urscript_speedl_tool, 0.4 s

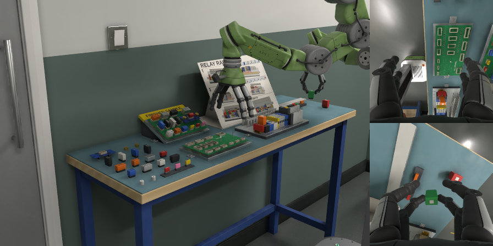R 623 457 2036, 0 100 1, 94 0 -35, 45, tips 18 -30 147, 18 30 146, -18 19 147, -18 -20 147. L 155 382 1396, 0 100 0, -66 0 75, 126, tips 18 74 147, 18 -74 147, -18 -74 147, -18 74 147. Base. Camera 545, 0 29 96, 100 1 0

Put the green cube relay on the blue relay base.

speedl(in_tool([-0.246, -0.066, -0.105, 0.00, 0.00, 0.25]), a=5) # right
rq_move(164) # right
set_thumb([0.000, 0.000, 0.000]) # right
set_index([0.000, 0.000, 0.000]) # right
set_middle([0.000, 0.000, 0.000]) # right
set_ring([0.000, 0.000, 0.000]) # right
speedl(in_tool([0.001, -0.001, 0.000, 0.00, 0.00, 0.00]), a=5) # left
rq_move(0) # left
set_thumb([0.000, 0.000, 0.000]) # left
set_index([0.000, 0.000, 0.000]) # left
set_middle([0.000, 0.000, 0.000]) # left
set_ring([0.000, 0.000, 0.000]) # left
set_base([0.000, 0.000, 0.000])
